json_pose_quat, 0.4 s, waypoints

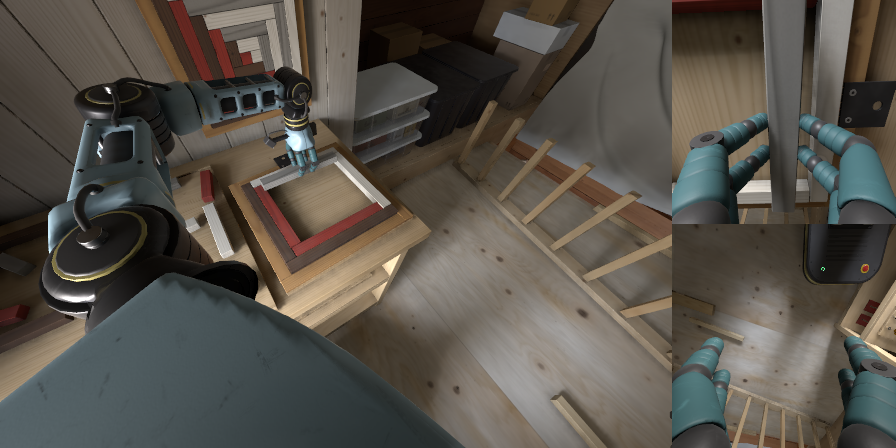R 310 -350 210, 0 0 -100, 0 100 0, 112, tips 19 -66 131, 19 66 131, -19 66 131, -19 -66 131. L 476 453 76, 0 0 -100, 36 93 0, 24, tips 18 20 130, 19 -20 130, -19 -20 130, -19 20 131. Base. Head 38 55. Camera 109 45 552, 45 35 -82, 61 -79 0
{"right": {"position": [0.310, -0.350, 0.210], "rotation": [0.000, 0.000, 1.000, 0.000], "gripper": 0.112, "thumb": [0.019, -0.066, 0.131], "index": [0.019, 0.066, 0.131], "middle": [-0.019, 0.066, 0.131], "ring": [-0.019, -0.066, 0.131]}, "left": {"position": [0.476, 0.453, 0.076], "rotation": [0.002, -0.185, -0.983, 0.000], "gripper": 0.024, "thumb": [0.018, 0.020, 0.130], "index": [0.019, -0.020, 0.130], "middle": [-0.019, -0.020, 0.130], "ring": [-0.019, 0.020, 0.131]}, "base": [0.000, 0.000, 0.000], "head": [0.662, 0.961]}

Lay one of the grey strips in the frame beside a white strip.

{"left": {"position": [0.482, 0.451, 0.077], "rotation": [0.002, -0.161, -0.987, 0.000], "gripper": 0.010, "thumb": [0.018, 0.009, 0.127], "index": [0.019, -0.003, 0.124], "middle": [-0.019, -0.001, 0.123], "ring": [-0.019, 0.002, 0.124]}, "head": [0.660, 0.960]}
